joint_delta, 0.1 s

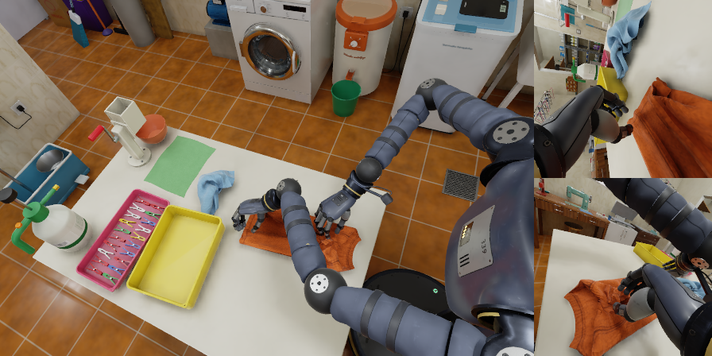R joints 52 55 -85 123 42 -24 36, 410 -45 950, 0 41 -91, 64 70 31, 23, tips 15 27 124, 21 66 125, 4 66 125, -12 66 121, -27 68 109. L joints 69 -5 -90 51 20 -81 51, 674 15 930, 10 56 -82, -99 10 -5, 23, tips 15 -28 125, 21 -66 126, 4 -66 125, -13 -66 121, -28 -68 109. Torso joints 779. Base. Camera 357 332 1879, 29 -45 -84, -92 -36 -12

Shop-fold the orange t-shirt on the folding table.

R553486494523523400498500t500500500i500500500m500500500r500500500l500500500 L510564539584543515468501t500500500i500500500m500500500r500501501l500500500 B500500500
